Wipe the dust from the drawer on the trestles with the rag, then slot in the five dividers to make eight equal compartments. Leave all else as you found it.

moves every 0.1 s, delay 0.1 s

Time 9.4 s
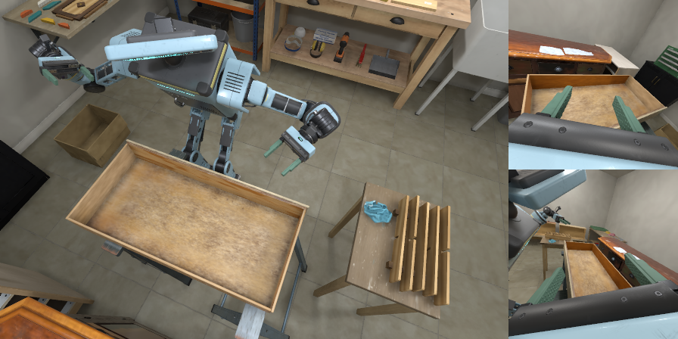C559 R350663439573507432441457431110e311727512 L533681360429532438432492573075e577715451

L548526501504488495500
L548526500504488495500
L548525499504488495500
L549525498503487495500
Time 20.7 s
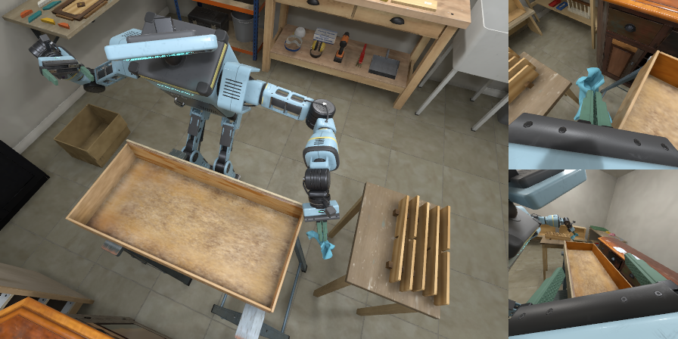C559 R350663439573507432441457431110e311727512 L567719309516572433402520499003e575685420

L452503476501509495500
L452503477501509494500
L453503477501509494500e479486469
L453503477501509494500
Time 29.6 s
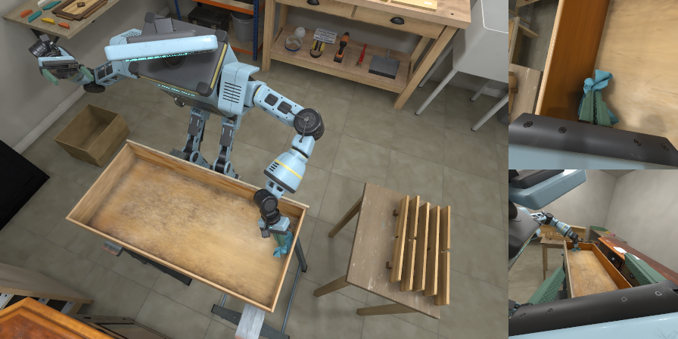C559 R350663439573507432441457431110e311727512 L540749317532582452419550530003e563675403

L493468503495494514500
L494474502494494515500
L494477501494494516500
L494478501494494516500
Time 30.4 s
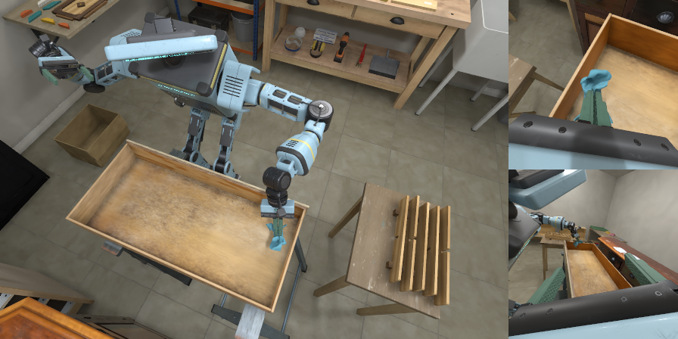C559 R350663439573507432441457431110e311727512 L534726319504581441401511508003e573682417

L497487501496496509500
L499496500499499503500
hold
hold
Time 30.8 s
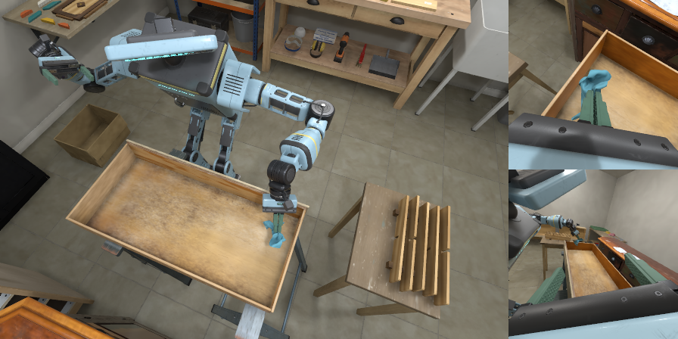C559 R350663439573507432441457431110e311727512 L533721319498578437400500503003e574683419

hold
hold
L500500500
hold
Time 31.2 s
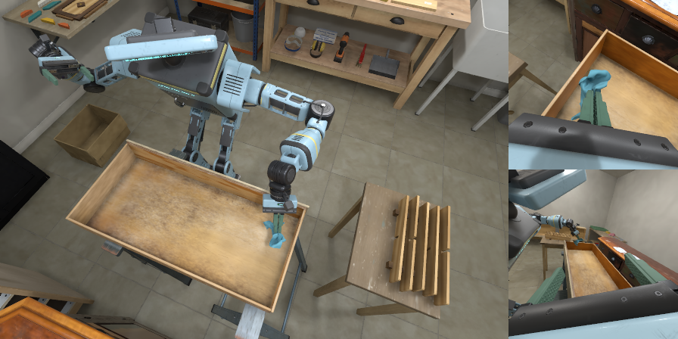C559 R350663439573507432441457431110e311727512 L533721319498578438400500503003e574683419

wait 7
L501500501
hold
L502501500
L502501500500500499500
L503502501501500499500
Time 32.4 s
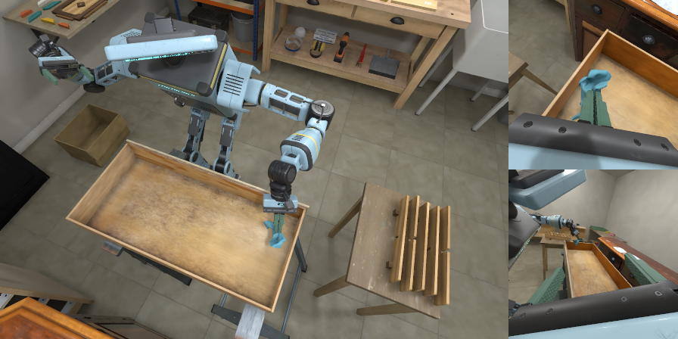C559 R350663439573507432441457431110e311727512 L534721319499578438400501503003e575684419

L502502501501500499500
L503502501501499499500
L503502501501500498500
L503502502
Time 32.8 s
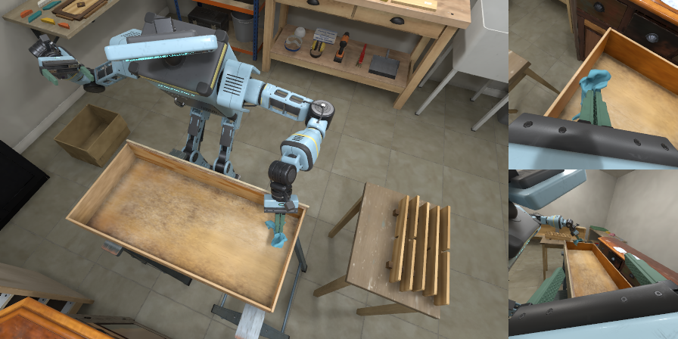C559 R350663439573507432441457431110e311727512 L535722320500579439400503503003e575684419

L503502502501500499500
L504503502501500498500
L504503501501500498500
L503504501501500498500
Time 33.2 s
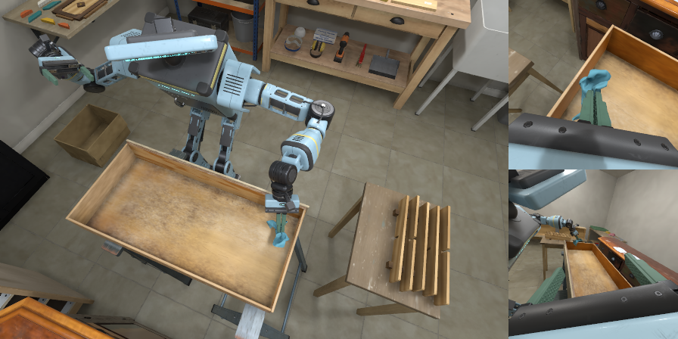C559 R350663439573507432441457431110e311727512 L537723320502580440400505503003e575684420

L503504502501500498500
L503504502501500498500
L503504502502500497500
L502504501502501497500
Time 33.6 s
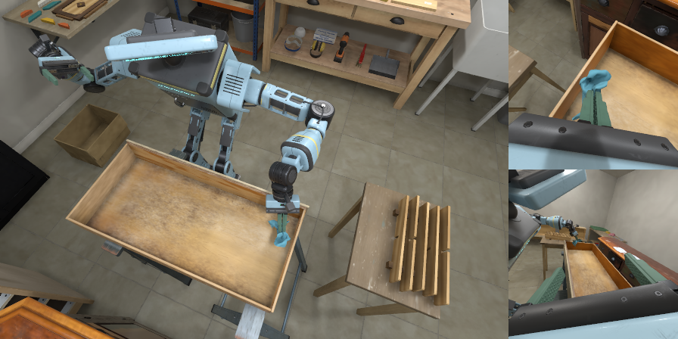C559 R350663439573507432441457431110e311727512 L538725321505581442400509503003e575684419

L501504501502501497500
L501504502501501498500e499499498
L501504502501501498500e499499499
L502504502501500498500e500500500
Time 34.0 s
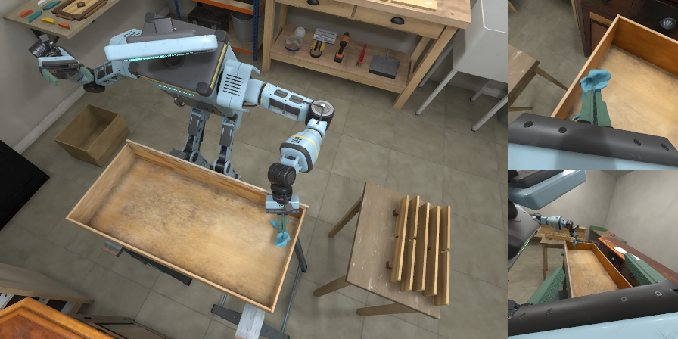C559 R350663439573507432441457431110e311727512 L539727322507582443401512505003e574684419

L503502501e500501500
L501501500e500500500
L498500499501501500500e499497498
L496503500502502498500e498495496
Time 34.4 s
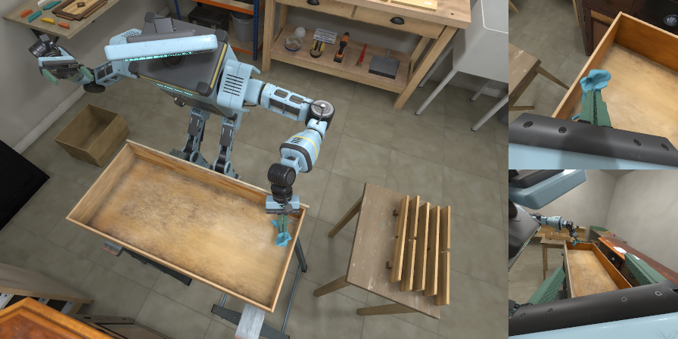C559 R350663439573507432441457431110e311727512 L539728322508582444401513506003e574683419

L496506501502503496500e495535494
Re500500500 L496506501502503495500e495537493
Re502499500 L497499501502503495500e495532494
Re505498501 L494493500502504494500e494525492
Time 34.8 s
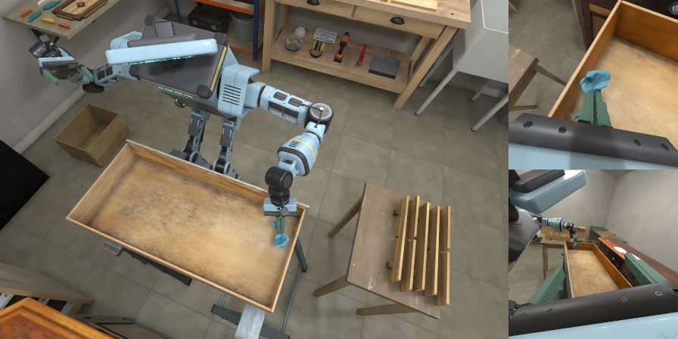C559 R350663439573507432441457432110e310727512 L538730322510583446402517508003e573686417

Re506500501 L493500500503505493500e493525491
Re505500501 L493502500503505494500e493523491
Re505499501 L494503500503504495500e494521492
Re505499501 L495501499502503496500e495518494
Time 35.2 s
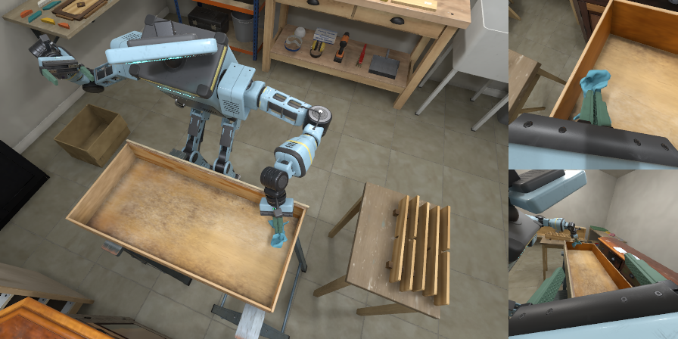C559 R350663438573507432441457432110e310727512 L536731322514585449404525515003e572687414

Re505499501 L495498499501503496500e495515495
Re505499501 L495499499501503496500e495513495
Re505499501 L496499499501503497500e496511495
Re505499501 L496498498501503497500e496509495
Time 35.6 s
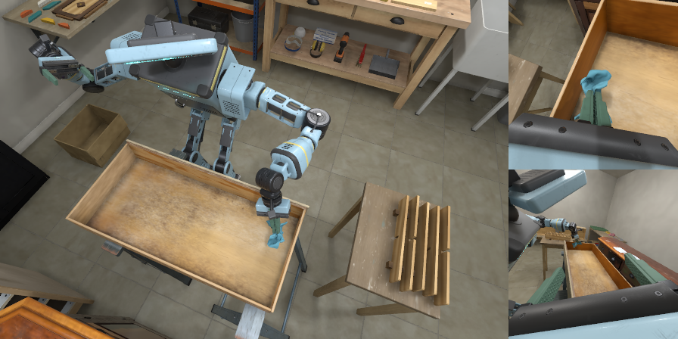C559 R350663439573507432441457432110e310727512 L534730321516585449407530520003e570687411

Re505499501 L496497499501503497500e496507495
Re505499501 L497497499501503497500e496504495
Re505499501 L498496499501502497500
Re506499501 L499496499501502497500e496499496
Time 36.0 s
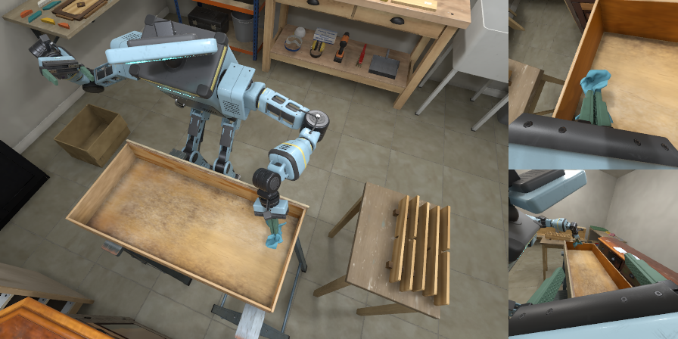C559 R350663439573507432441457431110e311727512 L532729321518585450409534524003e569686409

Re504500501 L499496498501502497500e497501496
L499497499502502497500e497502496
L500493499501502497500
L501494499501502497500
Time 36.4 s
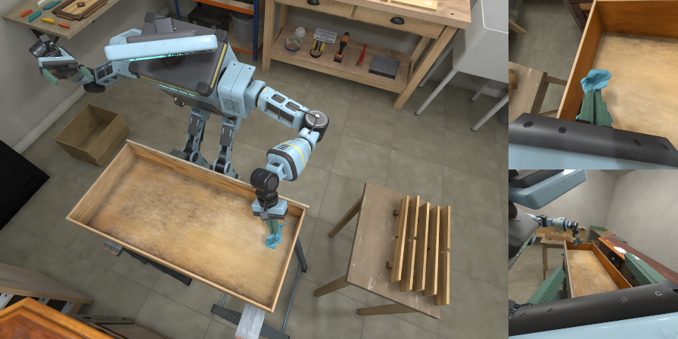C559 R350663438573507432441457431110e311727513 L532727320521585451412537528003e568686408

L501494499501502497500e499493498
L501495499e499491498
Re500500500 L502494499500501498500e499492499
L502495499501501497500e500494498
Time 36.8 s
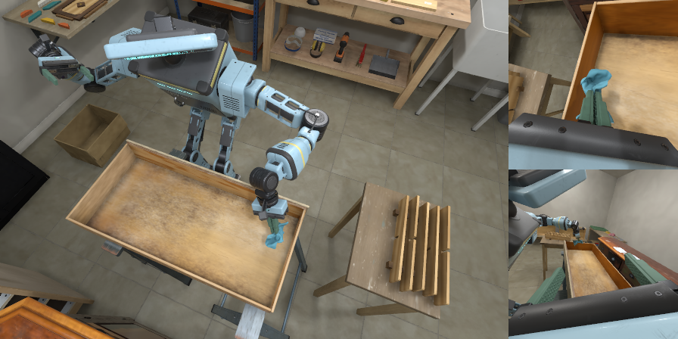C559 R350663438573507432441457431110e312727513 L533724320523585452414540530003e567683407

L502494499e500496499
L503495500501501498500e500495500
Re501500500 L503495500e500494500
L503495500500500498500e500495500
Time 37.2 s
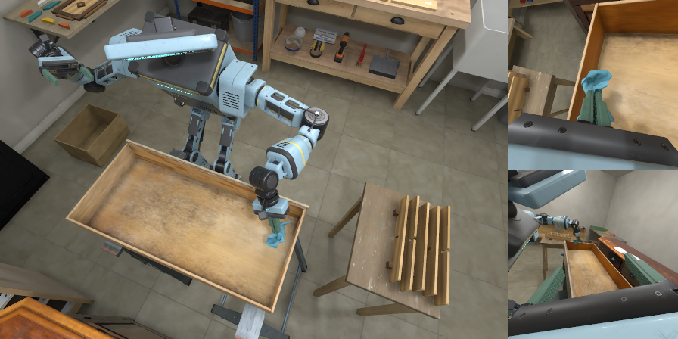C559 R350663439573507432441457432110e312726513 L534722320524584452415542532003e567680407

Re499500500 L503496500500500498500e500497500
L502496500e499497500
L502496500501500499500e499496501
L502497500
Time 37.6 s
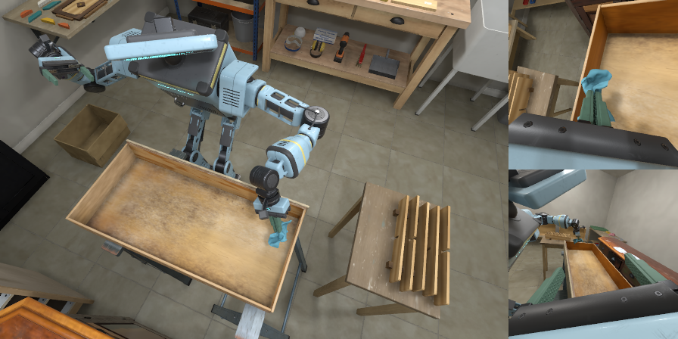C559 R350663439573507432441457431110e311727513 L535720320526584453416544532003e567679407

L502498500500501499500
L502498500
hold
L501499500
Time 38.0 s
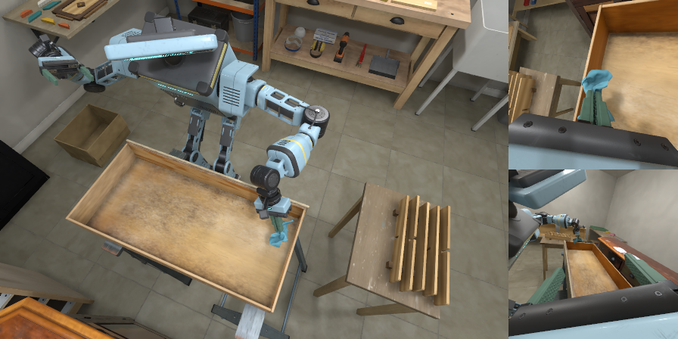C559 R350663439573507432441457431110e311727513 L536719320527584453417545533003e567678407

hold
hold
hold
hold
hold
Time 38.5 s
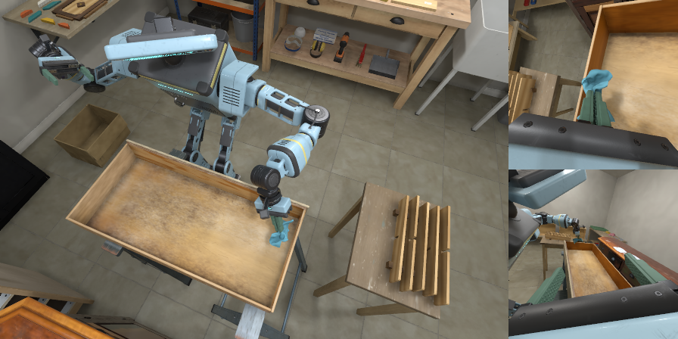C559 R350663439573507432441457431110e311727513 L536719320527584453417545533003e567679407

L498499499
L496499499
hold
L499500500
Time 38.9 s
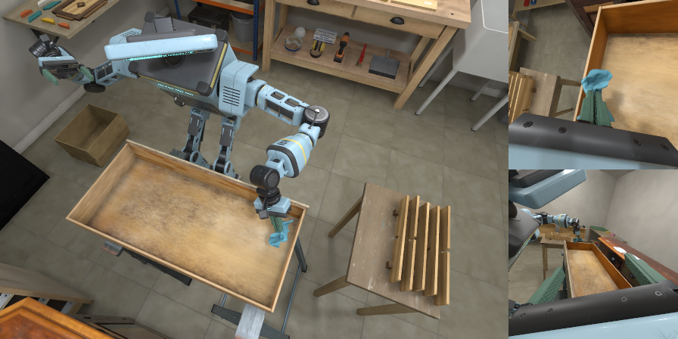C559 R350663439573507432441457431110e311727513 L535719319527584452417545533003e566678406

hold
hold
hold
hold
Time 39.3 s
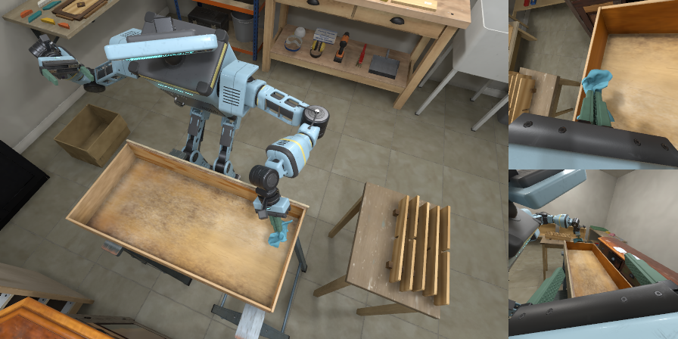C559 R350663439573507432441457431110e311727513 L535719319527584453417545533003e566678406

hold
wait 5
Le499494499
Le498490499
Le498487500
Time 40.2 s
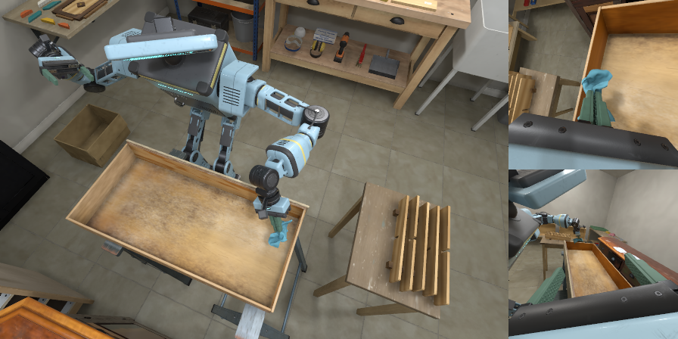C559 R350663439573507432441457431110e311727513 L535719319527584452417545533003e566678406

Re500500501 L500500500e498483501
L500500500500500499500e498480501
Le498482501
Le498486501
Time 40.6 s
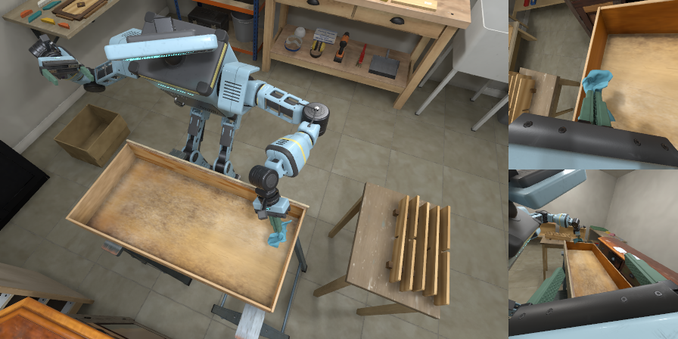C559 R350663439573507432441457431110e311726513 L534719319527584452417545533003e566672407

Le498487501
Le497484501
Le497485501
Le496484501
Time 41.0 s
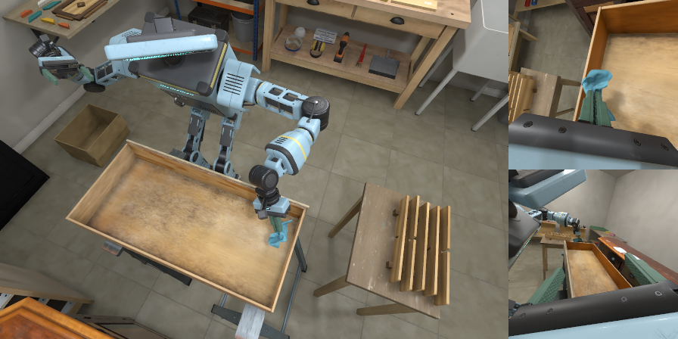C559 R350663439573507432441457431110e311726513 L534719319527584452417545533003e565666407

Le495480502
Le493479501
Le492478501
Le490476501
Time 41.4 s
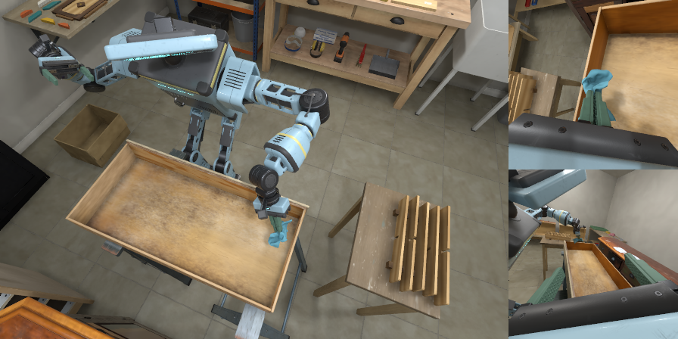C559 R350663439573507432441457431110e311726513 L534719319527584453417545533003e562657408

Le487474500
L500500500e485474500
Le483473500
Le484478499
